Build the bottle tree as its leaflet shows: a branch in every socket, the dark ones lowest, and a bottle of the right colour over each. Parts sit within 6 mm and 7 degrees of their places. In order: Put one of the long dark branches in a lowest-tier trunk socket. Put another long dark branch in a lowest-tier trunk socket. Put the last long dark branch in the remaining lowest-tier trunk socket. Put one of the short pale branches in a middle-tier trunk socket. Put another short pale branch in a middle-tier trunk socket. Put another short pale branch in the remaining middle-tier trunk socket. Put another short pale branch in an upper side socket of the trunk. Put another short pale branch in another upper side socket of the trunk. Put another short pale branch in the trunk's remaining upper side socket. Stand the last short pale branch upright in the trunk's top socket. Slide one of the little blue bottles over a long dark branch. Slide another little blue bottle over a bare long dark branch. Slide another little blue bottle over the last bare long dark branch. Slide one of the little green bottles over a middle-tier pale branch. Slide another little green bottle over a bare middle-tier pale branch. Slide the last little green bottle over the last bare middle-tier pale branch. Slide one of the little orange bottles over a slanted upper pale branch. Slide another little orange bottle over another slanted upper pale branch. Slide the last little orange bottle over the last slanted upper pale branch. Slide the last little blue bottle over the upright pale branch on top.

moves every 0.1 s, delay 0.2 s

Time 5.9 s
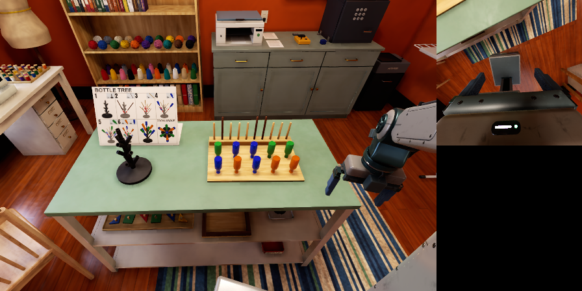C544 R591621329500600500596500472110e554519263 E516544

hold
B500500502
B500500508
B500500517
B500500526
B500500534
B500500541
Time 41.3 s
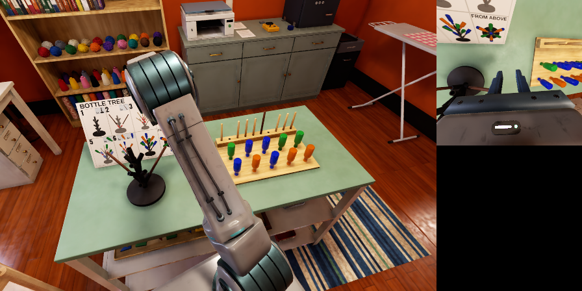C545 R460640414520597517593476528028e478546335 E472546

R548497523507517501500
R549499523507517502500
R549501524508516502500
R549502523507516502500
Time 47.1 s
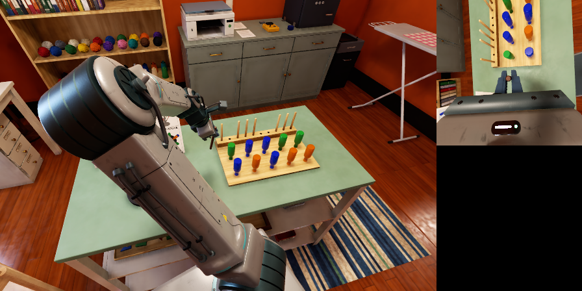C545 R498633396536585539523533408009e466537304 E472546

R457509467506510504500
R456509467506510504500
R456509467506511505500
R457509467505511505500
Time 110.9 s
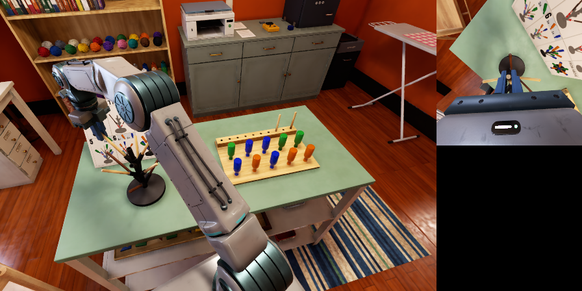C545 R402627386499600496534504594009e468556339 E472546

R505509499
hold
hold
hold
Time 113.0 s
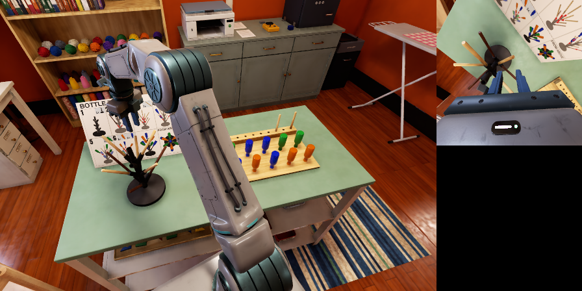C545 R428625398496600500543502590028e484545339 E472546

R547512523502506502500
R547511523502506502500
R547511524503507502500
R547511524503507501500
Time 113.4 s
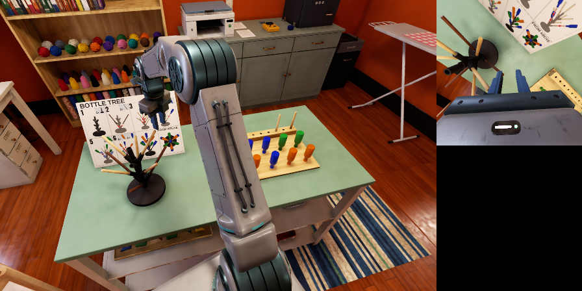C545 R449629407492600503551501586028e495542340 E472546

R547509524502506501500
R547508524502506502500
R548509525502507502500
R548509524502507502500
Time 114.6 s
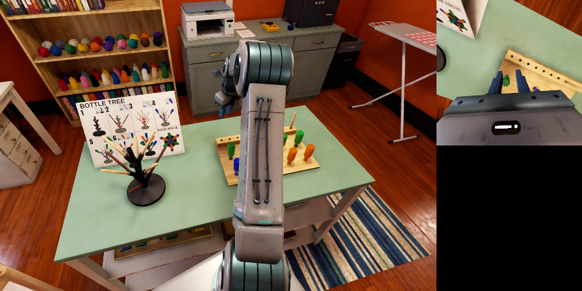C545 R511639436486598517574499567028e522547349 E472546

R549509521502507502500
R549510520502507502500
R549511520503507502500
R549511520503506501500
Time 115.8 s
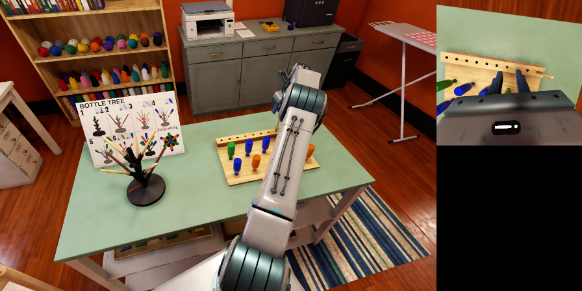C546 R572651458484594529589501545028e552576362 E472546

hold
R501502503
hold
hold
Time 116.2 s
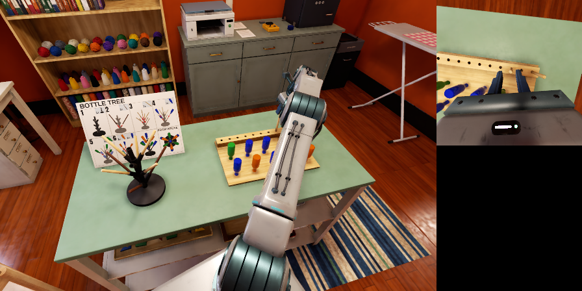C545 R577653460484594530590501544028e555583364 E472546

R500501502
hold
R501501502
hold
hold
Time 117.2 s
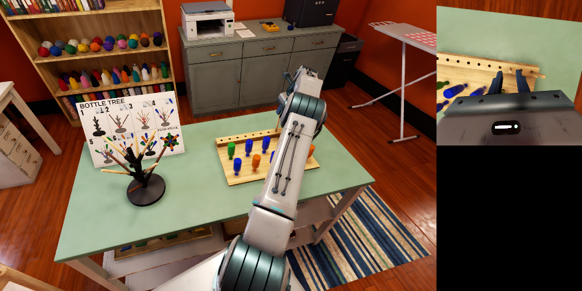C545 R577654461485594530590501544028e555584365 E472546

R498519505
R500512504500500500472
R500507503
hold
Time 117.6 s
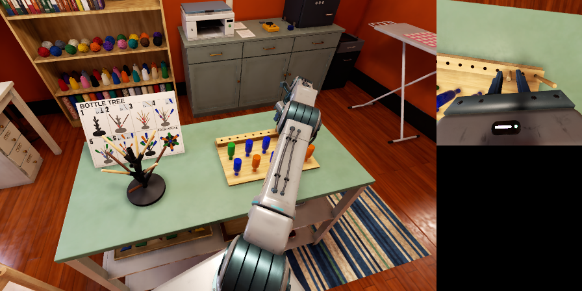C545 R576665462485594530590501544028e555592367 E472546

hold
hold
hold
R500493503
R500482503
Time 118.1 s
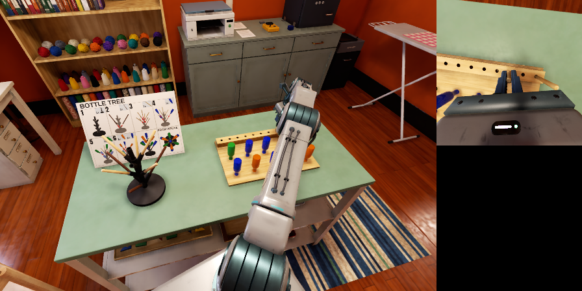C545 R576667462485594530590501544009e555593367 E472546

R501470503
R499464502
R490465495500500501500
R479469485501501501500
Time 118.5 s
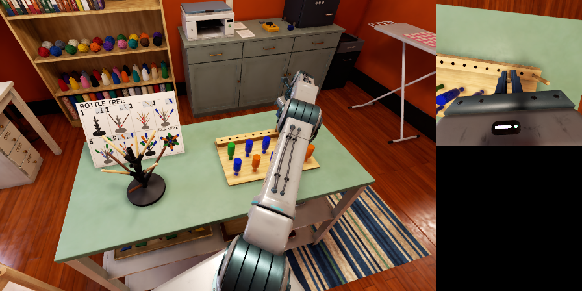C545 R576657462485594530590501543009e555589366 E472546

R470474477503502501500
R463479472504503502500
R460484470504504502500
R459486469504504502500
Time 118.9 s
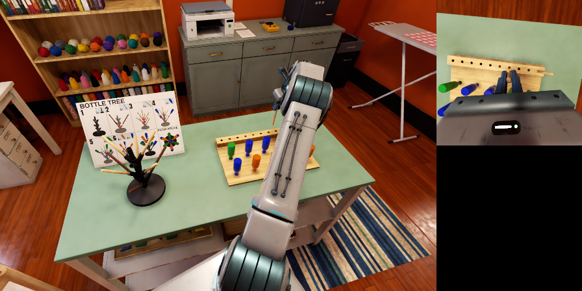C545 R567644455484593534591501542009e552569359 E472546

R458487469504504502500
R459489469505504503500
R459490469505504503500
R459490469505504503500
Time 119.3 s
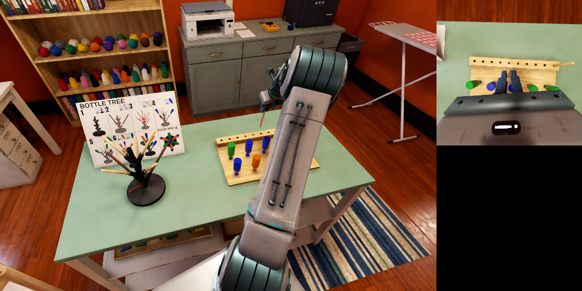C545 R549637441484589542593500536009e544547345 E472546

R458490469505504502500
R458490469504504502500
R458490469504504502500
R458491470505504503500
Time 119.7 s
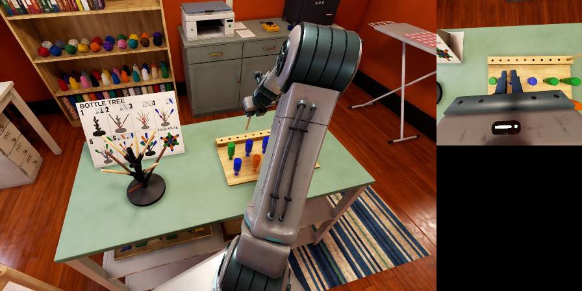C545 R532632427484585550596501530009e537534331 E472546

R457491470506504503500
R457490471505504503500
R455490471505504503500
R454490472505504503500
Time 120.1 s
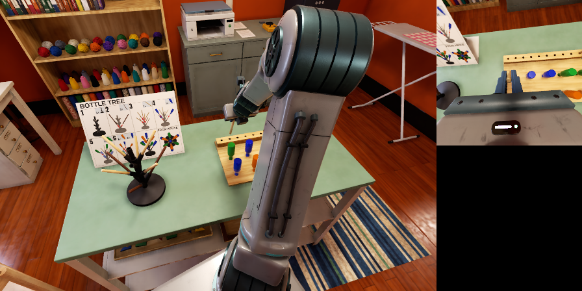C545 R514628413484580558597502524009e529526317 E472546

R454490472505504502500
R453490472505504502500
R453490471505504502500
R455490471505504502500
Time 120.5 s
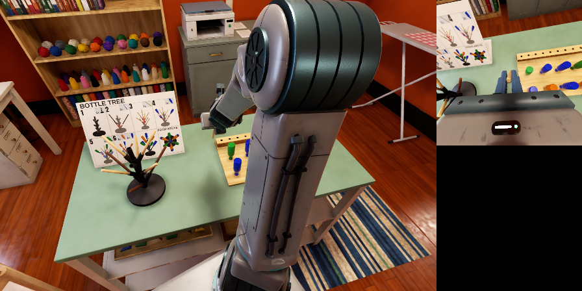C545 R496624399485574566598504518009e522521304 E472546

R457491470505505502500
R457492469505505503500
R456492469505504503500
R456493469505504502500e487499465
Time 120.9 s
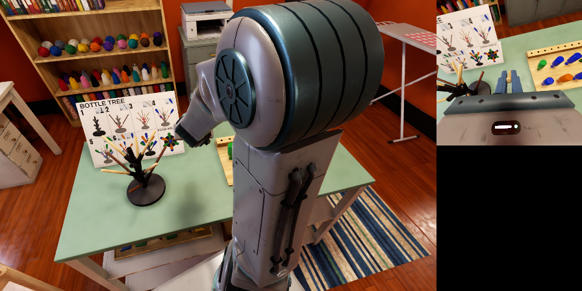C545 R479620385488568572599506511009e515519293 E472546

R456494469505504502500
R457496469505504502500
R455497469505504502500
R456497469505504502500
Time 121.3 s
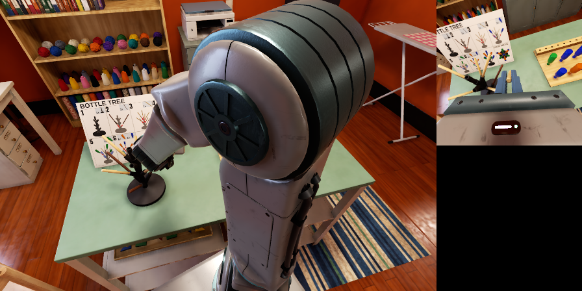C545 R461617371490562578599508506009e511519287 E472546

R456499470505504502500
R457499471505504502500
R460502475504503502500
R466505480503502501500
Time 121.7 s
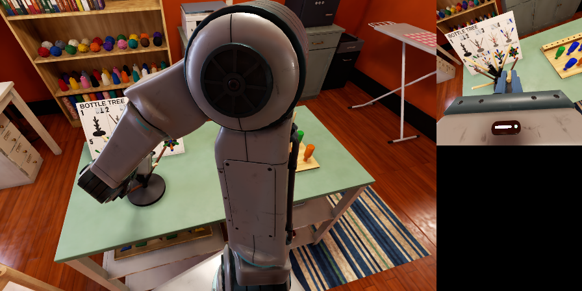C545 R443615357494555583599511500009e508521302 E472546

R476508488502501500500e476512518
R485510496501501500500
R492508500
hold
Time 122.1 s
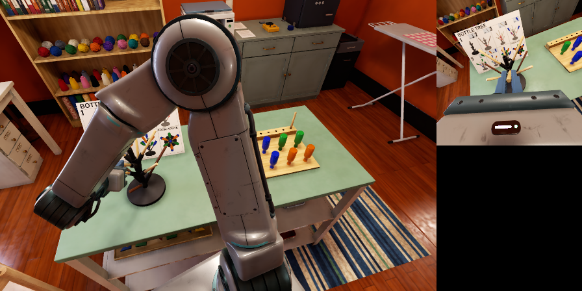C545 R430616349496552585599512498009e496528317 E472546

hold
hold
R499502501500500500500
hold
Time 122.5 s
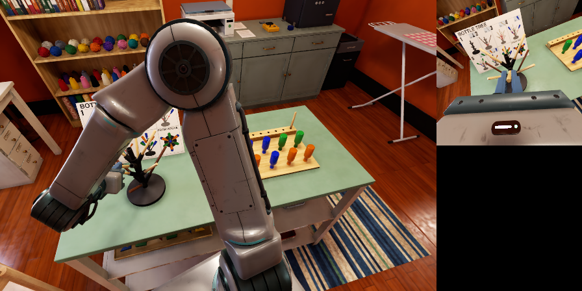C545 R429617349496551586599513497009e493530320 E472546

R500505504501500500507
R500511510501499501500
R499514513501499501500
R499511510
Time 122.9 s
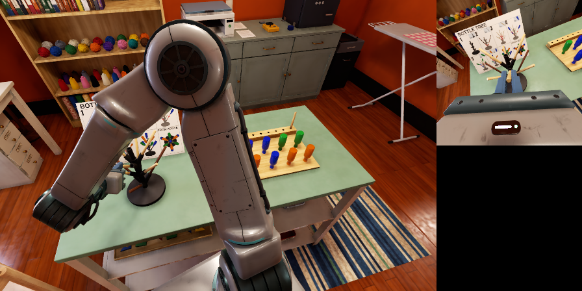C545 R429618350495551586599513498009e493530321 E472546

R499507505
hold
hold
hold
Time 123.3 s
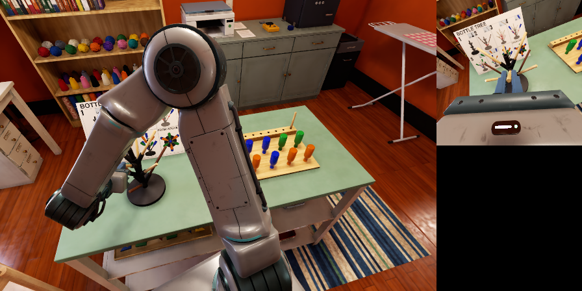C545 R429622353495550586599514498009e491533324 E472546

hold
hold
R499502501
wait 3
R499503502
R499504504
R499504504
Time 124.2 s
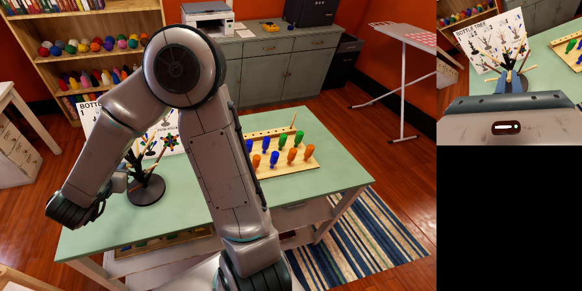C545 R429622353495550586599514498009e491533324 E472546

R499504503
R499504503
R499504503
R499504503
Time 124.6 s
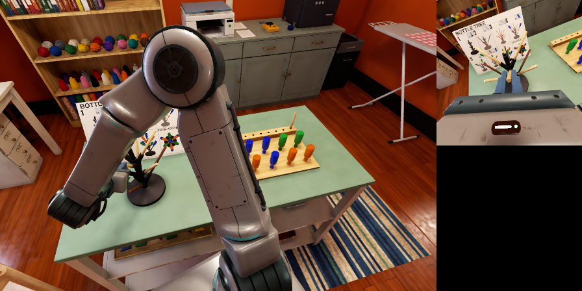C545 R429623354495550586599514498009e490533325 E472546

R499505504
R498509507
R498513510
R497514512
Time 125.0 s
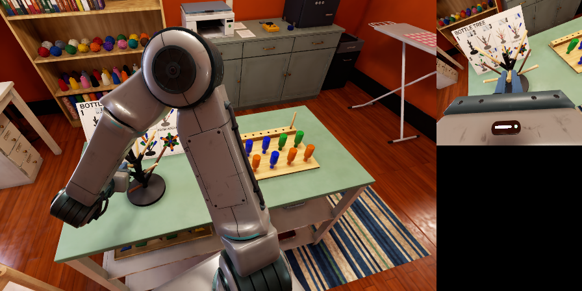C545 R429625355495550586599514498009e490534326 E472546

R497514511
R498509507
hold
hold
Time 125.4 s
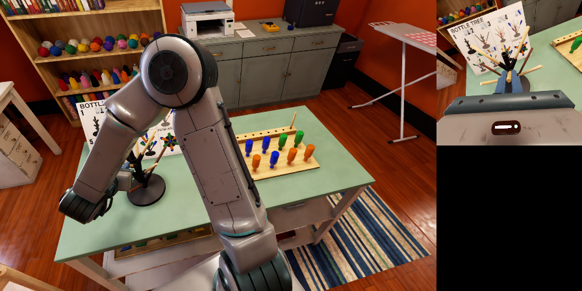C545 R428630359495550586599514498010e487538331 E472546

R500502502500500501515
hold
hold
hold
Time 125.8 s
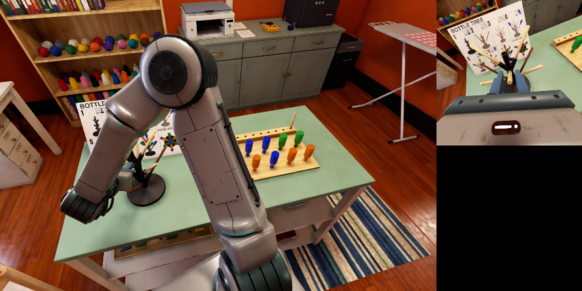C545 R428630359494550587599515498024e487538331 E472546

R499498497
R500492490e507489486
R501486482e510485480
R502482477e511481473
R505480490499500499504e518478472
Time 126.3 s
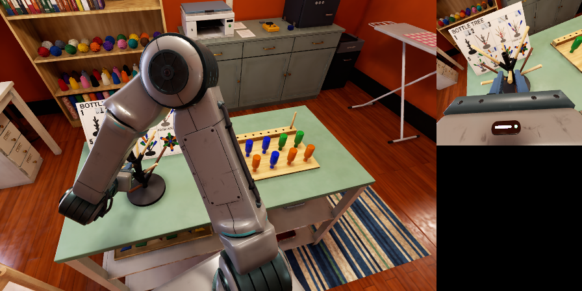C545 R428628357494550587599515498024e488537330 E472546

R511480515499501500500
R518483538498503500500
R521487548498504500500
R523491550497505500500
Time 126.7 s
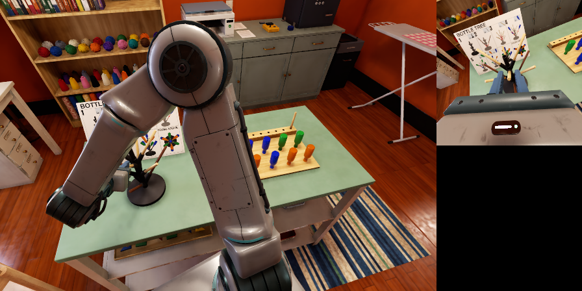C545 R431619355495550586599515498024e495530322 E472546

R525493550497506500500e525491487
R528496549497506500500e523493490
R530498548497506501500e520494491
R533500546497507501500
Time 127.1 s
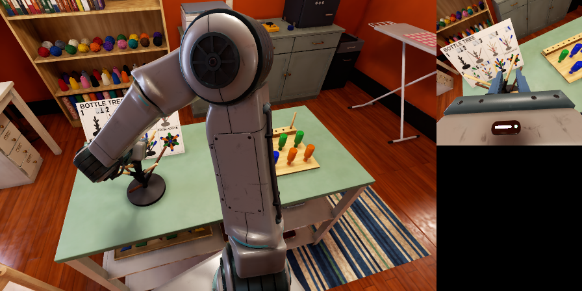C545 R441614375501554584598514490028e506527320 E472546

R536503544497507500500
R538506543497506500500
R540508540497506500500
R542509537497506500500e518499497
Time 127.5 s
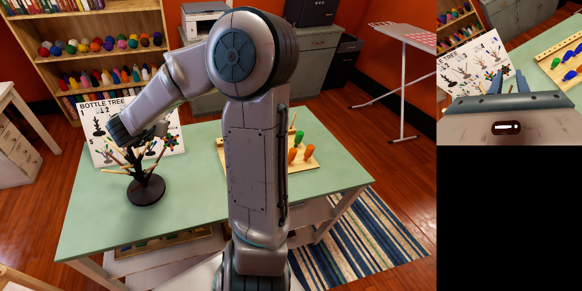C545 R456614394509558581597514479028e513528323 E472546

R543510535497506500500e519499498
R546511533497507501500e518499497
R547513530497507501500e517499497
R547514528497506500500e517500497
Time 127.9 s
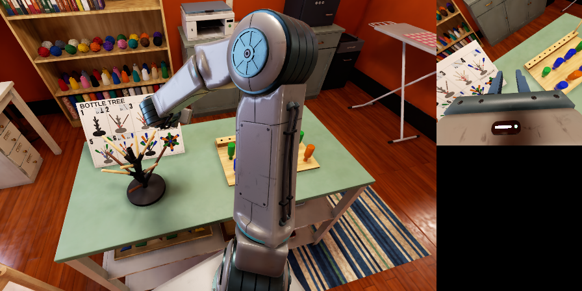C545 R474617410516561577595513470028e520530327 E472546

R548514527497506500500e518501498
R549514526497507500500e518502499
R549515524497507500500e518502499
R550515523497506500500e519503499
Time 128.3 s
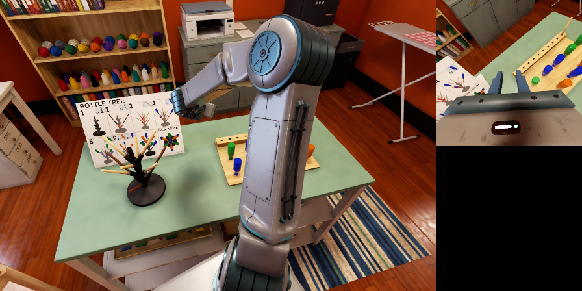C545 R495622422523565572591512460028e528533331 E472546

R551514523497506500500e520503500
R551514522497506500500e519504500
R550515521497507500500e519506501
R550515521497507500500e520508502
